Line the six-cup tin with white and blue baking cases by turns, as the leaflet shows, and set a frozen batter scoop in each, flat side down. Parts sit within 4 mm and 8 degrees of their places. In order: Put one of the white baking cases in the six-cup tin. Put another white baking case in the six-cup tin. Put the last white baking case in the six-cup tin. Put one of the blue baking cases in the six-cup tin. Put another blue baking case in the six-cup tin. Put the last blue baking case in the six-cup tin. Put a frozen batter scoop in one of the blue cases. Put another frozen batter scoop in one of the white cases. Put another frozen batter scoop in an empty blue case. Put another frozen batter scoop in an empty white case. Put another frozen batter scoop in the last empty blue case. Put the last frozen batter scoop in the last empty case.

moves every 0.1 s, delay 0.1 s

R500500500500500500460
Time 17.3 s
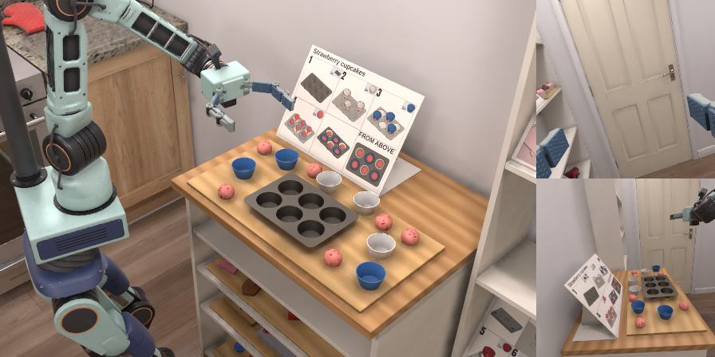C537 R500689554556507417417499444138e403629575

R506505501502498501460
R516514503505494503460
R526523504508491505460
R532529505509488507469
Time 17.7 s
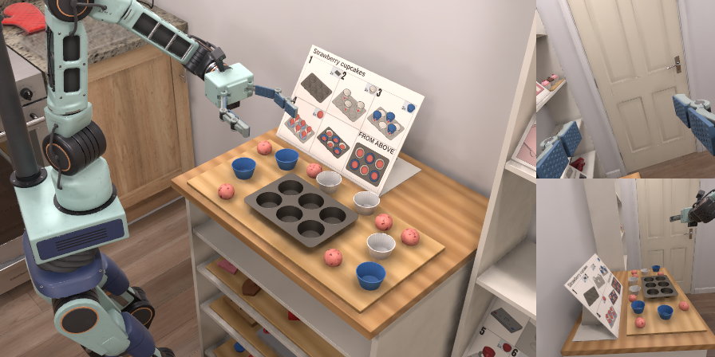C537 R505693555560513421420499439106e403629575

R535531506509487508500
R535532507510487509500
R535533507509486510500
R534532506508486510500
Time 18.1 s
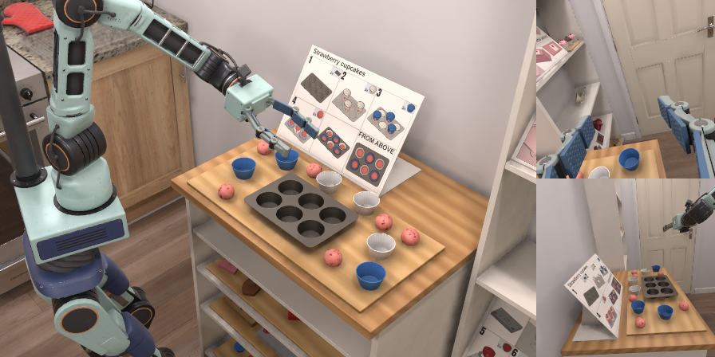C537 R520706557570531436433500426082e409630570

R534532506508486510500e520506479
R534532506508486510500e522508475
R534533506507486511500e525511474
R534533507506486512500e527514473
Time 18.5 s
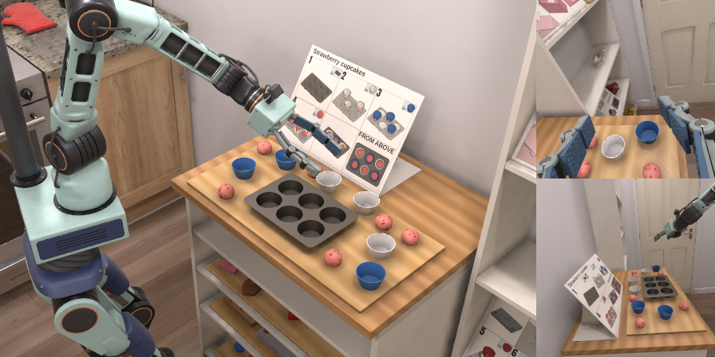C537 R535720559575548455448500414082e418633562

R534533507506486512500e529518472
R532533505506487511500e530520473
R532533505505487511500e532524473
R532534506504486512500
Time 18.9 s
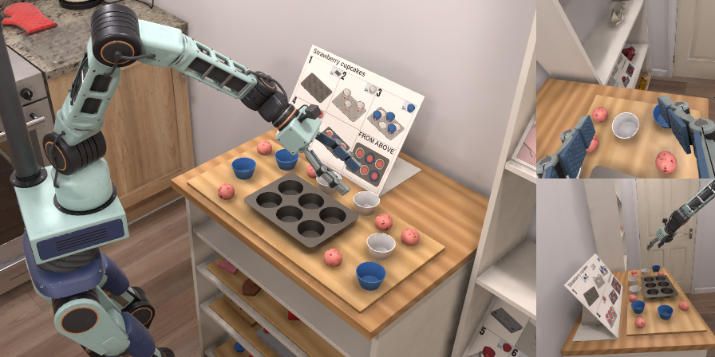C537 R549735562572565474466500406082e431640550

R532535506503486512500
R531534505503487512500
R530535505502487512500e536545475
R530536505501487512500e537551478
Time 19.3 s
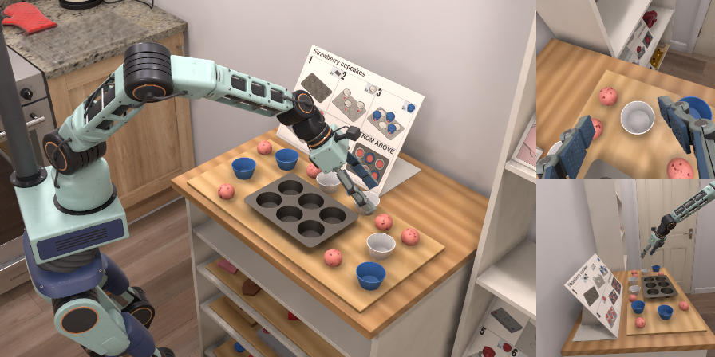C537 R563750564561578490485500401082e446654539

R527535505501488511500e534551486
R523532505500488510500
R517526503500491508500
R512518502500494505500
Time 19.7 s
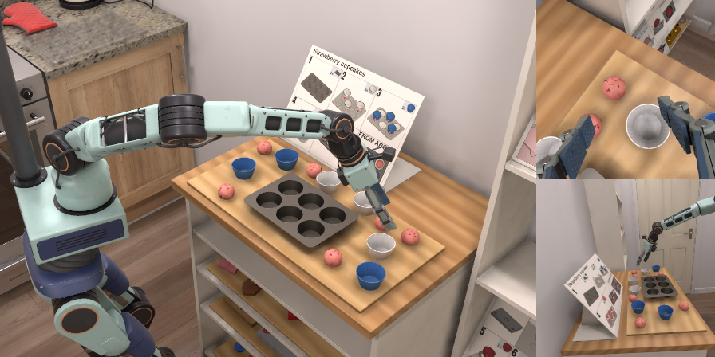C537 R574765566547588501503500400082e462677533

R506509501500496502500
hold
R500500500
hold
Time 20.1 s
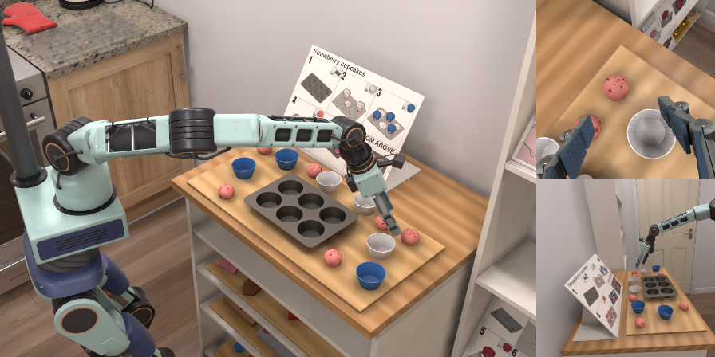C537 R576768567544590504508501400082e466684534

hold
R496500495
R489500488
R486503485
R487508486
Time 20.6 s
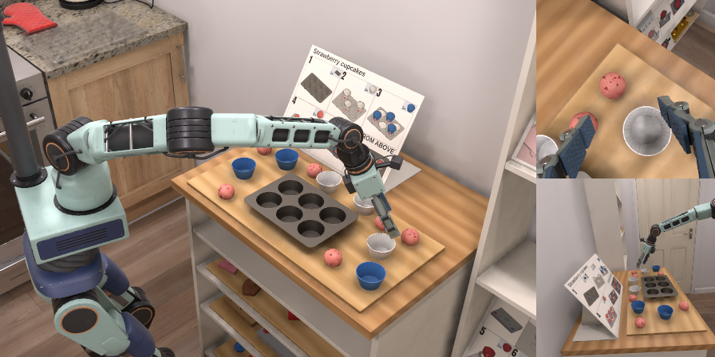C537 R574768564544589504508500400082e464682532

R491512490
R496511494
R499507499
hold
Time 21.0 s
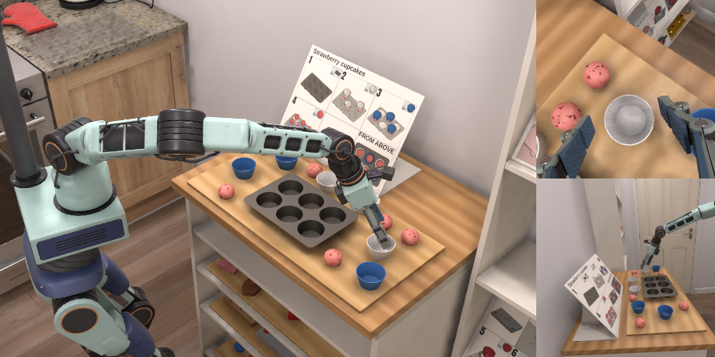C537 R570772560545589504508500400082e461682528

hold
R500500500
hold
R500505500
R500513500
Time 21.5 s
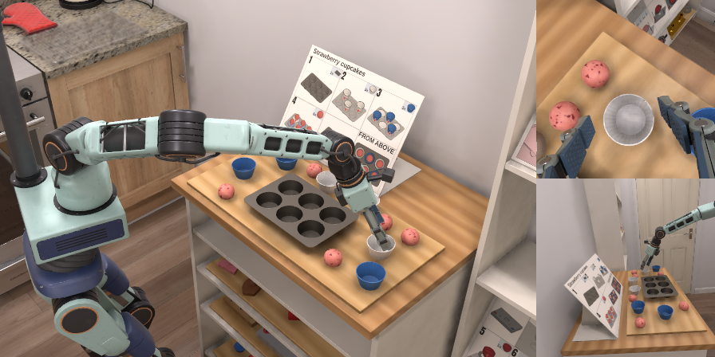C537 R570773560544589504508500400082e462682528

R500517500
R500513500
R499507500e502505498
Re501503498
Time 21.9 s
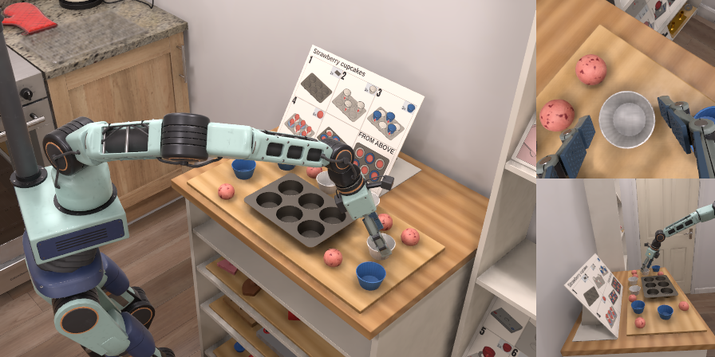C537 R570779560544590504508500400082e463684528

hold
R501499500500500500481
hold
R500500500
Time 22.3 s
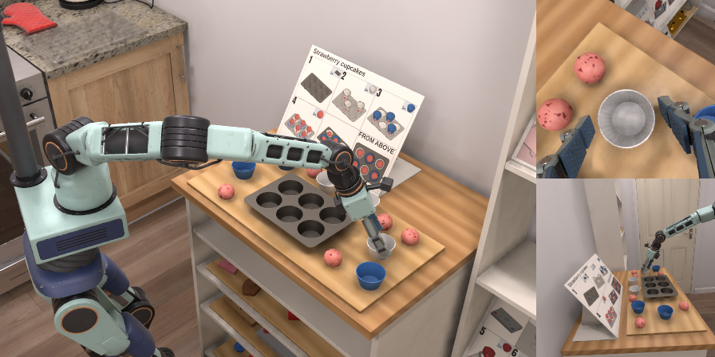C537 R570779560544590504508500400081e463685528

hold
R500500500499500500492
hold
R500501500500500500500
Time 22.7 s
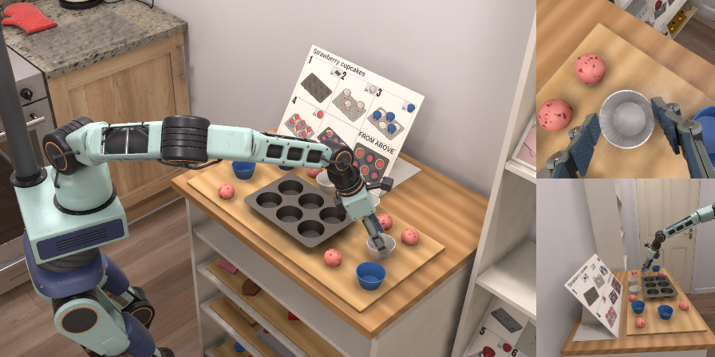C537 R570779560544590503508500400066e463685528

R500501500501500500505
hold
hold
hold
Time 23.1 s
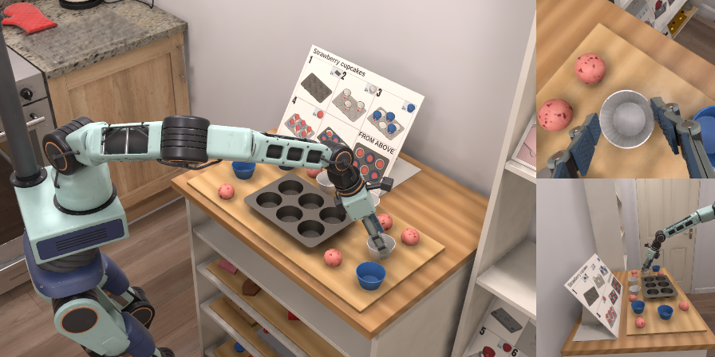C537 R570779560544590504508500400066e463685527

R500487500499500500500
R499473501
R491465509
R482467517
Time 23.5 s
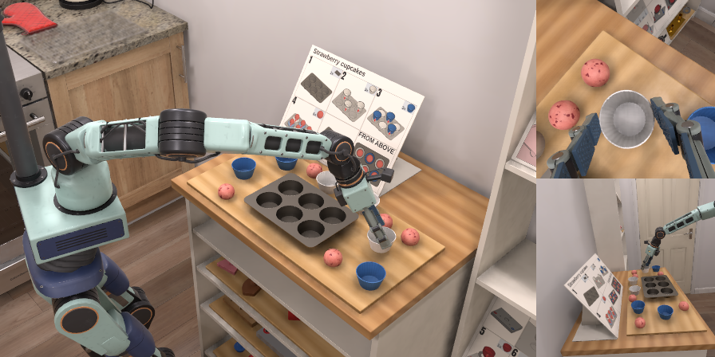C537 R569772560544590503508499400066e462682528

R473478527e485473505
R466491534e487476507
R463500536
R463501536
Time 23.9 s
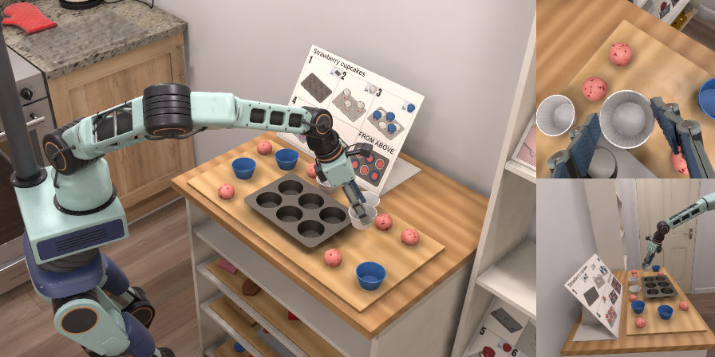C537 R557764573545589503507499400066e455670531

R468503531
R474506526
R482508518
R490508510501499501500
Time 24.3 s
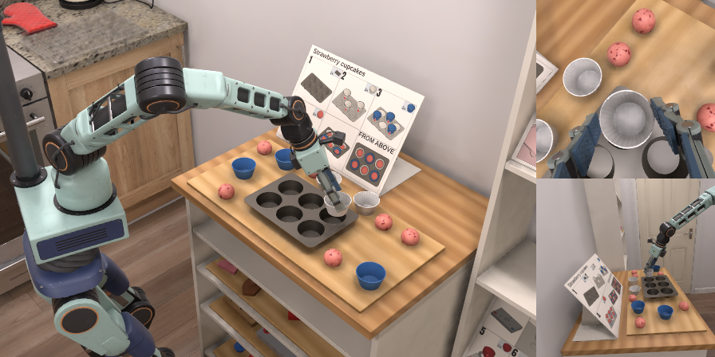C537 R544766586545589503507499400066e452660538

R496505504
hold
hold
R500500500
R500503500
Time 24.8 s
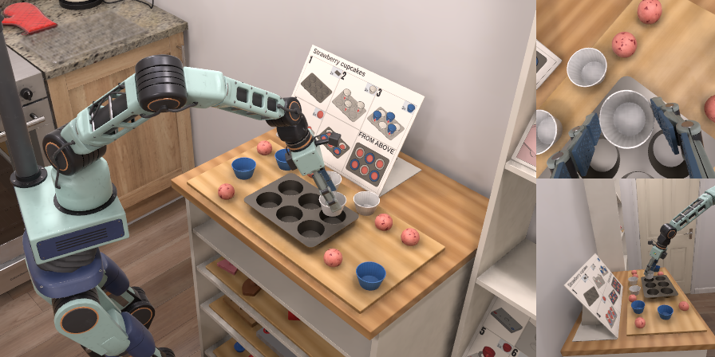C537 R542767588544590504508500400066e452660538

R501515500e508508500
R502527500e513513501
R502526500e511512502
R500517500e507508502
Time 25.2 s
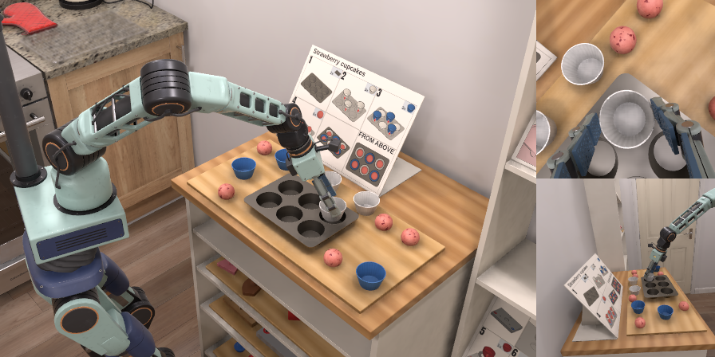C537 R542774588544590504508500400066e455663539

R499509500
R500504499500500500510
hold
hold
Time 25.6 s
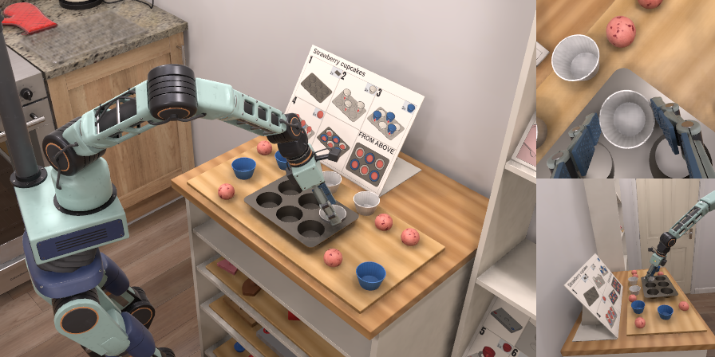C537 R542779588544590504508500400066e457665539

hold
hold
hold
R502489501500501500507
R505479504500502500500
